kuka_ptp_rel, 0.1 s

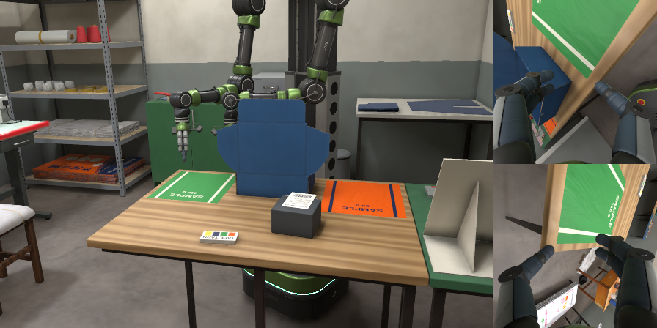R joints 4 4 88 4 -89 -54, 561 -171 872, 46 54 -71, 45 54 71, 62, tips 0 -40 145, 12 39 146, -12 39 146. L joints -42 5 87 -5 -92 92, 459 23 873, 46 54 -71, -45 -54 -71, 61, tips 0 40 145, 12 -39 146, -12 -39 146. Torso joints 734. Base. Camera 1620 1170 1344, -70 -65 -30, -68 74 -2

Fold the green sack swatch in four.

R: PTP_REL {A1 -0.78, A2 0.85, A3 -1.84, A4 -1.48, A5 -0.03, A6 0.76}
R: GRIP(62.0)
L: PTP_REL {A1 1.11, A2 0.26, A3 -1.12, A4 1.83, A5 0.94, A6 -1.02}
L: GRIP(61.9)
